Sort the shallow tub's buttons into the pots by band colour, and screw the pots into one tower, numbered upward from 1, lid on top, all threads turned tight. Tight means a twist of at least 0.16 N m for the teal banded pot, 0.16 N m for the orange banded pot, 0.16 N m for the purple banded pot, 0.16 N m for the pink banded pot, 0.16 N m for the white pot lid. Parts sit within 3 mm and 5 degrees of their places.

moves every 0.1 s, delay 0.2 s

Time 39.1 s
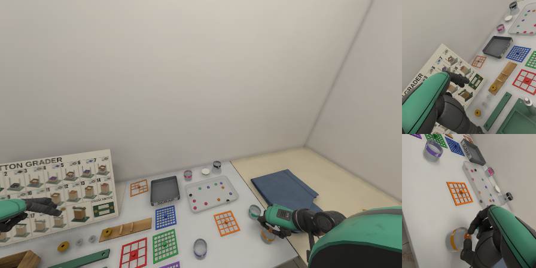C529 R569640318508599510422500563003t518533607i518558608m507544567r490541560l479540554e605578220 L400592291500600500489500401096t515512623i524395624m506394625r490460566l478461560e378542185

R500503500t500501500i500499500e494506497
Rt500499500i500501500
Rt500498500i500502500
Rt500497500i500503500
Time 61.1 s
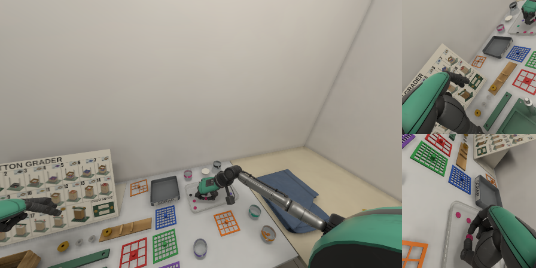C529 R509646356501599514400500509002t518534606i518558608m507544568r490541561l479540555e587591287 L400592291500600500489500401096t515512623i524395624m506394625r490460566l478461560e378542185

R467492552500511500500
R465492556500512500500
R466493554501512500500
R471494545502510499500
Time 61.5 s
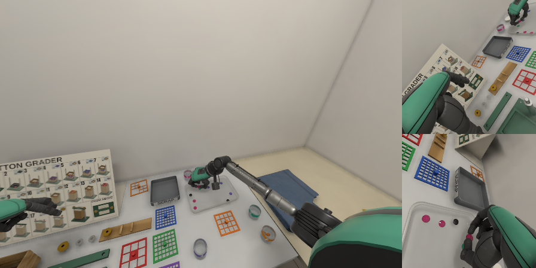C529 R499643372503599513402500521002t518534606i518558608m507544568r490541561l479540555e572592297 L400592291500600500489500401096t515512623i524395624m506394625r490460566l478461560e378542184

R478495535502508499500i501497498
R487496522501505500500r500500499
R493498512501503500500l500500499
Ri500498499
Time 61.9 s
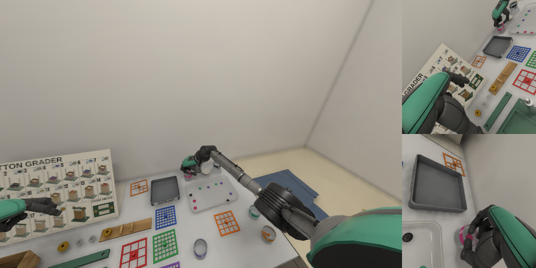C529 R488640391505599512406500535002t518534606i518558608m507544568r490541561l479540555e552585308 L400592291500600500489500401096t515512623i524395624m506394625r490460566l478461560e378542184

hold
Rl501500500
hold
hold
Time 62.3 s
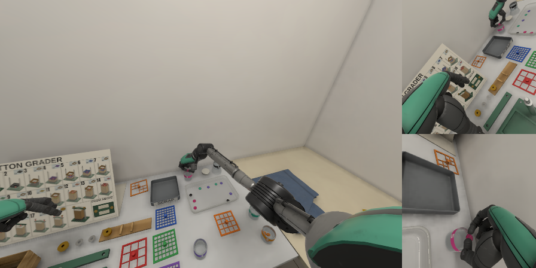C529 R486640394505599513407500538002t518534606i518558608m507544568r490541560l478540554e548583309 L400592291500600500489500401096t515512623i524395624m506394625r490460566l478461560e378542184

R500503500
R500506500
R500505500
R500503500t500501500
Ri500499500
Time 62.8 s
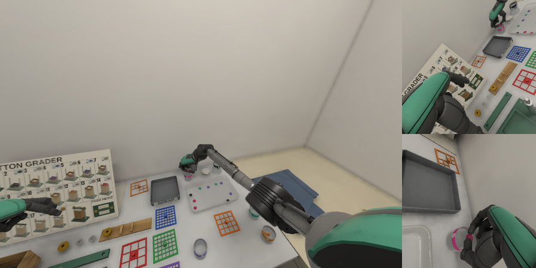C529 R486641394505599513407500537002t518534606i518558608m507544568r490541560l479540554e548583309 L400592291500600500489500401096t515512623i524395624m506394625r490460566l478461560e378542184

Rt500499500i500501500
Rt500498500i500502500
Rt500497500i500503500
Rt500495500i499507500m500500502r500500502l500500502
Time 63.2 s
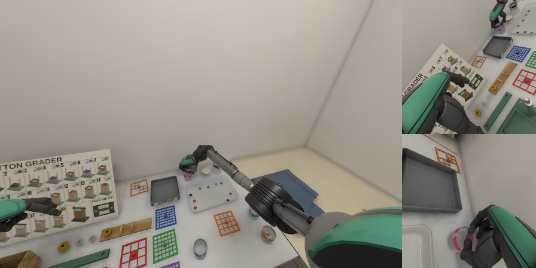C529 R486642394505599513407500538002t518533606i518558608m507544568r490541560l479540554e547583309 L400592291500600500489500401096t515512623i524395624m506394625r490460566l478461560e378542184

Rm500500504r500499503
Rt500498500m500500505l500500503
R502499500m500500504r500499503
R506499496500498500500r500500502l500500502
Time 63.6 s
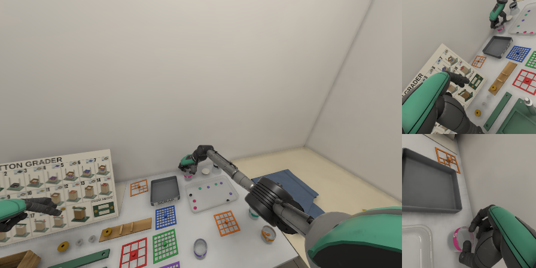C529 R486642394505599513407500538010t518529606i518564608m507544570r490541562l478540556e547583309 L400592291500600500489500401096t515512623i524395624m506394625r490460566l478461560e378542184

R513499491500495500500m500500502r500500502
R525499482500490500500
R538500475500486500500r500500502l500499501
R548502468499482501500
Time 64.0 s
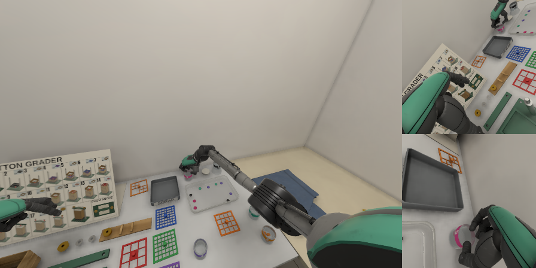C529 R488642392505599513406500535011t518528606i517566608m507544574r490540565l478540558e551585308 L400592291500600500489500401096t515512623i524395624m506394625r490460566l478461560e378542184

R554504463499479501500
R557506461499478500500l501500501
R558507461499477500500
R556507462499478500500
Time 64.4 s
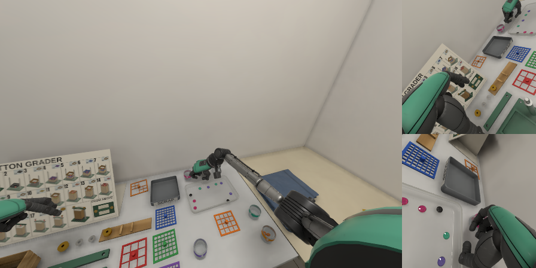C529 R506642380501599515401500512011t518528606i517566608m507544574r490540566l478539559e569589301 L400592291500600500489500401096t515512623i524395624m506394625r490460566l478461560e378542184

R553506465499479500500
R544505471499483500500
R533504478498487500500
R520503486498492500500
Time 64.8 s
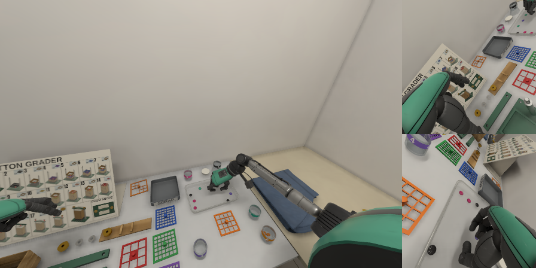C529 R528645365497599515402500481011t518528606i517566608m507544574r490540567l479539560e587588291 L400592291500600500489500401096t515512623i524395624m506394625r490460566l478461560e378542184

R510501493499496500500
hold
hold
R500500500
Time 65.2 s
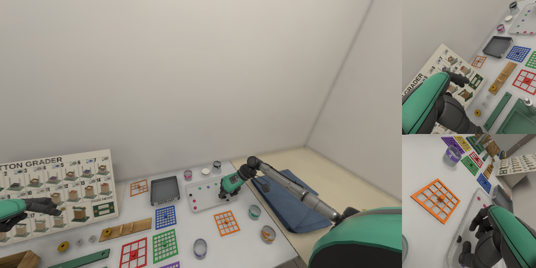C529 R537646358495599513405500469011t518528606i517566608m507544574r490540567l479539560e593586288 L400592291500600500489500401096t515512623i524395624m506394625r490460566l478461560e378542184

hold
R500501500
R499507501
R499513501
R499516501
R500515500
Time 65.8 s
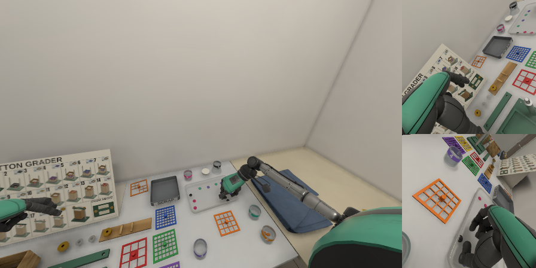C529 R537647358495599513405500468011t518528606i517566608m507544574r490540567l479539560e593586288 L400592291500600500489500401096t515512623i524395624m506394625r490460566l478461560e378542184

R500513500
R500509500
R500505500
R500504500
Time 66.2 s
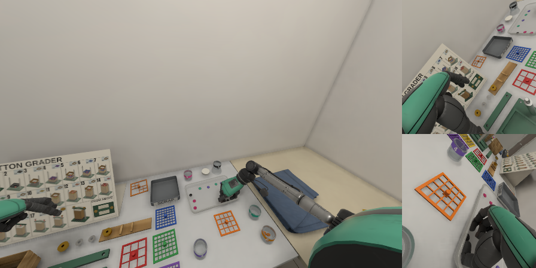C529 R537653358495599513405500468011t518528606i517566608m507544574r490540567l479539560e591588288 L400592291500600500489500401096t515512623i524395624m506394625r490460566l478461560e378542184

Ri500500501
hold
hold
Rt500504500i500497501
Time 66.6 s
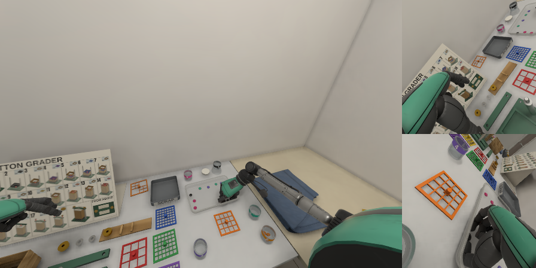C529 R537654359495599513405500468011t518529606i518565607m507544574r490540567l479539560e590589288 L400592291500600500489500401096t515512623i524395624m506394625r490460566l478461560e378542185

Rt500505500i500496501
hold
Ri500496501
Ri500496501
Rt500501500
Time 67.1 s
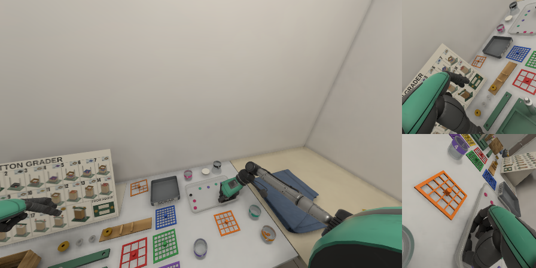C529 R537654359495599513405500468005t518533606i518562607m507544574r490540567l479539560e590589288 L400592291500600500489500401096t515512623i524395624m506394625r490460566l478461560e378542185

Rt500499500i500500501m500500499r500500499l500500499
Rt500500499i500500499m500500497r500500497l500500497
R502502499t500502499i500498500
R502499499m500500497r500500497
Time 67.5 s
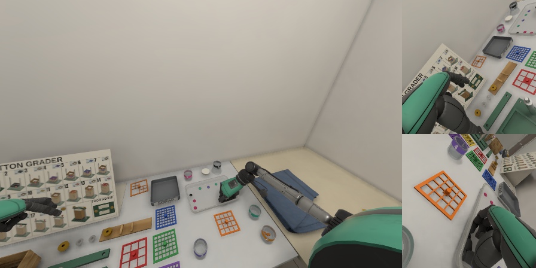C529 R537654359495599513405499468004t517533606i518560607m507544574r490540566l479539559e590589288 L400592291500600500489500401096t515512623i524395624m506394625r490460566l478461560e378542185

R501495499m500500497r500500497l500500498
R500489500m500500497l500500498
R500485500i500498500m500500497r500501498l500501498
R501483500t500501500
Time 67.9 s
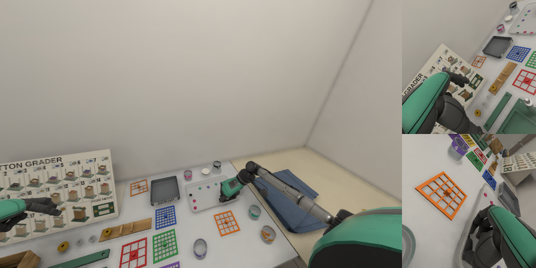C529 R537653358495599513405500468002t517534605i518558607m507544570r490540562l479540556e590588288 L400592291500600500489500401096t515512623i524395624m506394625r490460566l478461560e378542184

R500486500
R500492500t500502500i500498499r500501499
hold
hold
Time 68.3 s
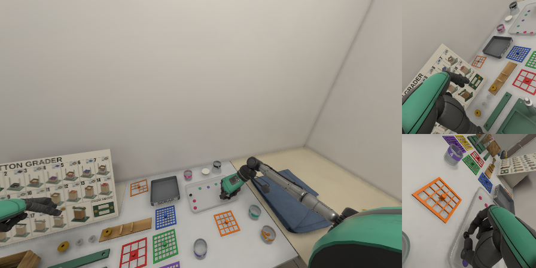C529 R537647358495599513405500468001t517535606i518558608m507544568r490540561l478541555e593586288 L400592291500600500489500401096t515512623i524395624m506394625r490460566l478461560e378542184

R500507500
R500513500t500501500i500499500
R500515500t500503501i500497501m499500507r500499506l501498505
R500511500
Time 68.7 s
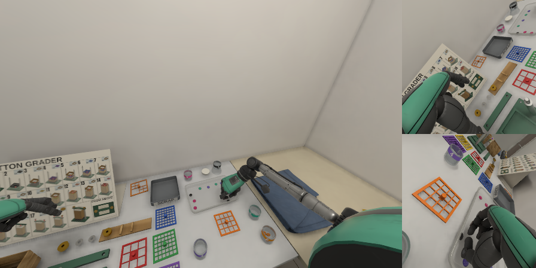C529 R537648358495599513405500468000t517536605i519556607m507544567r490541560l478541555e592586288 L400592291500600500489500401096t515512623i524395624m506394625r490460566l478461560e378542184

R500507500t500503501i500496501l500499504
R500504500t500497500i499505500
Rt500490502i499512500
Rt500486500i498515499
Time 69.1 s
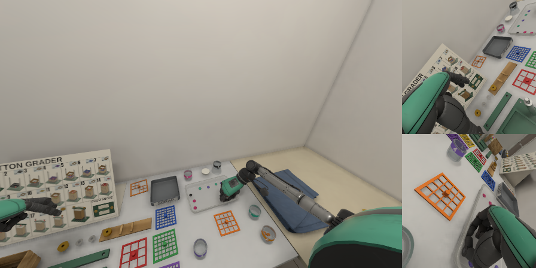C529 R537652358495599513405500468000t518538606i519554608m506543574r490540566l479539559e591588288 L400592291500600500489500401096t515512623i524395624m506394625r490460566l478461560e378542185

Rt500488501i499510500
Rt500496499i500502500
Rt500502500
Ri500498500
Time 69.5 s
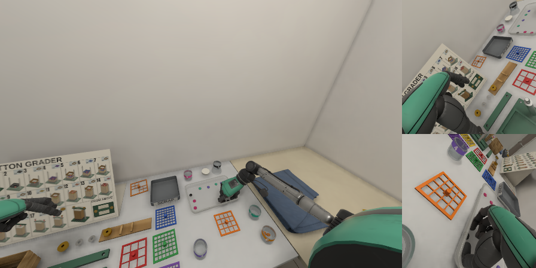C529 R537653358495599513405500468015t517525607i517568607m506544574r490540566l478539559e590588287 L400592290500600500489500401096t515512623i524395624m506394625r490460566l478461560e378542184

hold
R500499500
R500495500i500499500
R500491500
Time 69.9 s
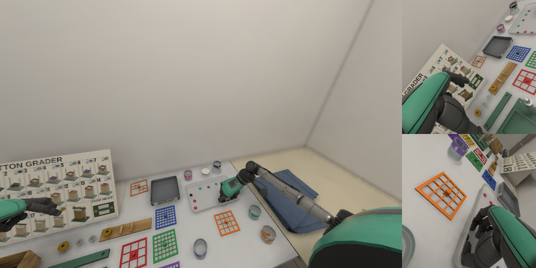C529 R537653358495599513405500468012t517528607i518566608m506544574r490540566l478539559e591588288 L400592291500600500489500401096t515512623i524395624m506394625r490460566l478461560e378542184

R500489500
R500489500
R500490500
R500490500
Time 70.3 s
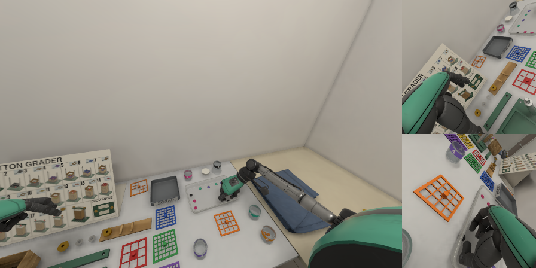C529 R537649358495599513405500468011t517528607i518566608m506543574r490540566l478539559e592587288 L400592291500600500489500401096t515512623i524395624m506394625r490460566l478461560e378542184

R500492499
R501495499
R501498500
hold
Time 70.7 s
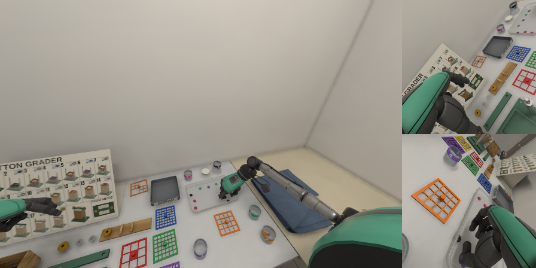C529 R537646358495599513405500468011t517528607i518566608m506543574r490540566l478539559e593586288 L400592291500600500489500401096t515512623i524395624m506394625r490460566l478461560e378542184

hold
hold
R501507498
R502514496e500501499
R501518496
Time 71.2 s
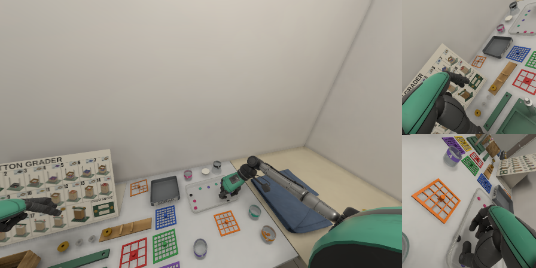C529 R537646358495599513405500468011t517528607i518566608m506543574r490540566l478539559e593586288 L400592291500600500489500401096t515512623i524395624m506394625r490460566l478461560e378542184

R501516499
R500512500
R500509500
R499506500
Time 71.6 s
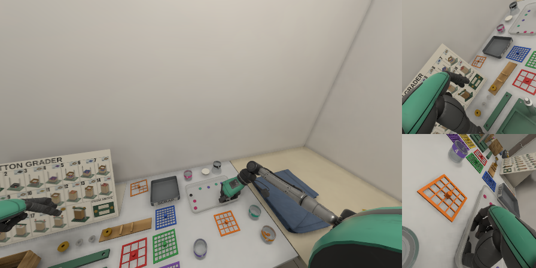C529 R538653357495599513405500468011t517528607i518566608m506543574r490540566l478539559e592587287 L400592291500600500489500401096t515512623i524395624m506394625r490460566l478461560e378542184

hold
hold
hold
Rt500502500i500498501
